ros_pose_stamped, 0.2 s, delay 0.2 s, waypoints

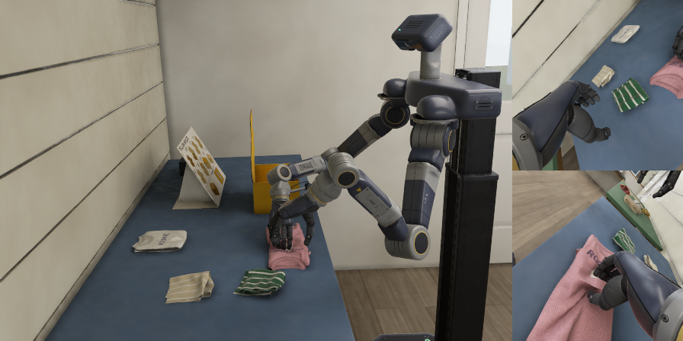R 493 55 18, 0 7 -100, -2 100 7, 32, tips 16 24 124, 21 72 125, 4 71 125, -13 68 122, -28 70 110. L 487 387 187, 8 -3 -100, -96 26 -9, 59, tips 15 -10 124, 21 -84 125, 4 -84 125, -12 -85 121, -28 -87 109. Base. Camera 534 1570 728, 3 -96 -29, -100 -2 -4
right_pose: {position: {x: 0.4930, y: 0.0553, z: 0.0184}, orientation: {x: -0.009, y: 0.999, z: 0.034, w: 0.002}}
right_gripper: {position: 0.0324}
right_thumb: {thumb_x: 0.0156, thumb_y: 0.0242, thumb_z: 0.1237}
right_index: {index_x: 0.0209, index_y: 0.0719, index_z: 0.1251}
right_middle: {middle_x: 0.0037, middle_y: 0.0714, middle_z: 0.1250}
right_ring: {ring_x: -0.0127, ring_y: 0.0682, ring_z: 0.1216}
right_little: {little_x: -0.0279, little_y: 0.0701, little_z: 0.1095}
left_pose: {position: {x: 0.4867, y: 0.3870, z: 0.1869}, orientation: {x: -0.607, y: 0.794, z: -0.038, w: 0.024}}
left_gripper: {position: 0.0593}
left_thumb: {thumb_x: 0.0151, thumb_y: -0.0097, thumb_z: 0.1243}
left_index: {index_x: 0.0210, index_y: -0.0838, index_z: 0.1253}
left_middle: {middle_x: 0.0043, middle_y: -0.0842, middle_z: 0.1251}
left_ring: {ring_x: -0.0123, ring_y: -0.0849, ring_z: 0.1215}
left_little: {little_x: -0.0277, little_y: -0.0871, little_z: 0.1095}
base: {forward: 0.0000, left: 0.0000, turn_left: 0.000}

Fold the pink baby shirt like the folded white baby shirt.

right_pose: {position: {x: 0.4929, y: 0.0593, z: 0.0144}, orientation: {x: -0.008, y: 0.999, z: 0.035, w: 0.000}}
right_gripper: {position: 0.0305}
right_thumb: {thumb_x: 0.0152, thumb_y: 0.0252, thumb_z: 0.1238}
right_index: {index_x: 0.0209, index_y: 0.0703, index_z: 0.1251}
right_middle: {middle_x: 0.0037, middle_y: 0.0706, middle_z: 0.1250}
right_ring: {ring_x: -0.0127, ring_y: 0.0686, ring_z: 0.1216}
right_little: {little_x: -0.0279, little_y: 0.0703, little_z: 0.1095}
left_pose: {position: {x: 0.4865, y: 0.3871, z: 0.1864}, orientation: {x: -0.607, y: 0.794, z: -0.038, w: 0.024}}
left_thumb: {thumb_x: 0.0153, thumb_y: -0.0096, thumb_z: 0.1243}
left_index: {index_x: 0.0210, index_y: -0.0833, index_z: 0.1254}
left_middle: {middle_x: 0.0042, middle_y: -0.0840, middle_z: 0.1250}
left_ring: {ring_x: -0.0123, ring_y: -0.0855, ring_z: 0.1215}
left_little: {little_x: -0.0277, little_y: -0.0872, little_z: 0.1094}
base: {forward: 0.0001, left: 0.0000, turn_left: 0.000}
